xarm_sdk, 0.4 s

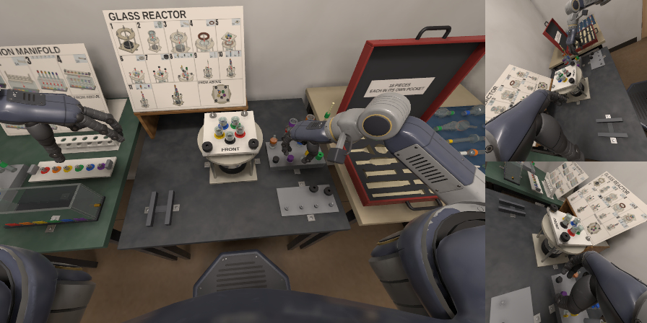R 397 -187 161, -1 0 -100, 69 73 0, 39, tips 15 20 125, 24 74 126, 6 74 126, -10 40 66, -21 39 60. L 368 295 294, 0 0 -100, -44 90 0, 96, tips 15 11 123, 24 -105 124, 6 -105 125, -10 -40 66, -22 -39 59. Base. Camera 101 -6 611, 54 -4 -84, -8 -100 0
right.set_servo_cartesian([397.1, -187.4, 160.5, -179.8, -0.3, 136.5])
right.set_gripper_position(343)
right.move_thumb(14.9, 20.0, 124.5)
right.move_index(24.0, 73.7, 125.6)
right.move_middle(5.9, 73.8, 125.7)
right.move_ring(-10.1, 40.1, 65.7)
right.move_little(-21.4, 38.9, 59.8)
left.set_servo_cartesian([367.9, 294.8, 294.2, -179.8, 0.0, -154.1])
left.set_gripper_position(850)
left.move_thumb(15.1, 11.3, 123.3)
left.move_index(23.7, -105.1, 124.4)
left.move_middle(6.0, -105.1, 125.5)
left.move_ring(-9.7, -39.8, 65.7)
left.move_little(-21.6, -39.2, 59.3)
base.move(0.0, 0.0, 0.0)

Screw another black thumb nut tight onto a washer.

right.set_servo_cartesian([375.3, -253.3, 94.7, -180.2, -0.1, 170.3])
right.move_thumb(14.7, 20.1, 124.5)
right.move_index(24.1, 73.8, 125.7)
right.move_middle(5.9, 73.7, 125.7)
right.move_ring(-10.1, 40.1, 65.8)
right.move_little(-21.2, 38.9, 59.8)
left.set_servo_cartesian([368.4, 295.0, 294.1, -179.8, 0.0, -154.1])
left.move_thumb(14.7, 11.3, 123.4)
left.move_index(23.6, -105.2, 125.0)
left.move_middle(6.4, -105.1, 125.4)
left.move_ring(-9.9, -40.0, 65.0)
left.move_little(-21.2, -39.0, 59.3)
